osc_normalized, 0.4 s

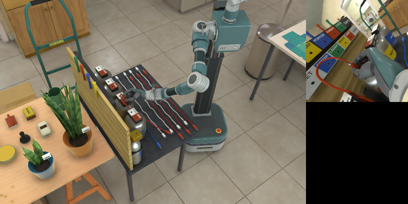R 296 -642 916, 57 -82 -8, -82 -57 4, 11, tips 17 34 124, 24 60 125, 7 60 125, -10 43 56, -22 42 51. Base. Camera 1500 -564 2334, -64 5 -77, 7 100 1

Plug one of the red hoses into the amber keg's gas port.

[0.002, -0.006, 0.067, 0.025, 0.192, -0.027, 0.65, -0.007, -0.088, 0.021, 0.005, 0.051, 0.013, 0.007, 0.049, 0.014, 0.000, 0.000, 0.000, 0.000, 0.000, 0.000, 0.000, 0.000, 0.000]
